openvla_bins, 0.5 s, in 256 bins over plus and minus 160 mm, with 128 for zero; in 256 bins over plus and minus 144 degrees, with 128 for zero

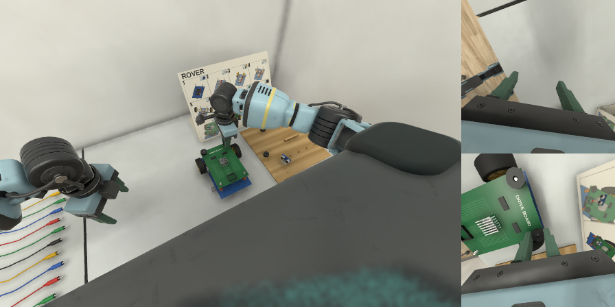R -19 -46 691, 0 59 81, -37 -75 55, 23. L -308 138 469, 0 58 81, 1 -81 58, 78. Base. Camera 1371, 0 -59 -81

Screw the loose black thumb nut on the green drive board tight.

128 128 128 128 139 144 0 128 128 128 128 128 128 180 128 128 128
